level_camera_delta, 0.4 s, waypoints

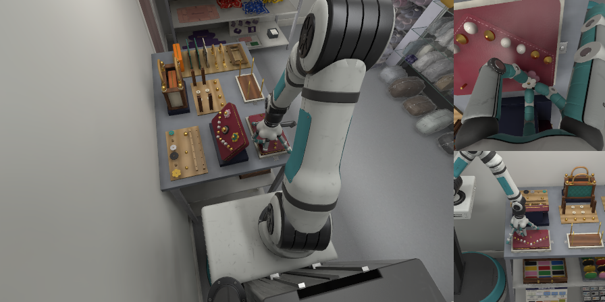R 176 774 492, 0 100 0, -73 0 -68, 20, tips 0 -18 133, 109 -36 133, 10 14 132, -11 15 132, -106 -34 135. Base. Head -12 60. Camera 825, 0 87 50, 100 0 0

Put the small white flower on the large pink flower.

R499502500500500500499t500500499i500500499m499499499r500500499l496499496 B500500500
